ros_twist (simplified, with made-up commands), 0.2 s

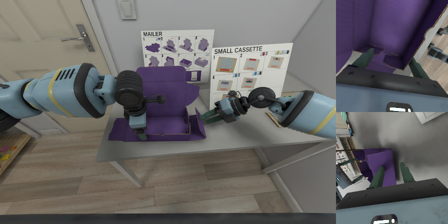R 530 -172 48, 11 70 -71, 9 -71 -69, 44. L 485 99 66, 15 1 -99, -98 -12 -15, 95. Base. Camera 217 0 448, 67 0 -74, 0 -100 0

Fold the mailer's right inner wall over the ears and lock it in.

right_twist: {linear: {x: 0.002, y: 0.003, z: 0.001}, angular: {x: 0.04, y: -0.01, z: 0.02}}
right_gripper: {position: 0.044}
left_twist: {linear: {x: 0.000, y: 0.000, z: 0.000}, angular: {x: 0.00, y: 0.00, z: 0.00}}
left_gripper: {position: 0.095}
cmd_vel: {linear: {x: 0.000, y: 0.000}, angular: {z: 0.00}}
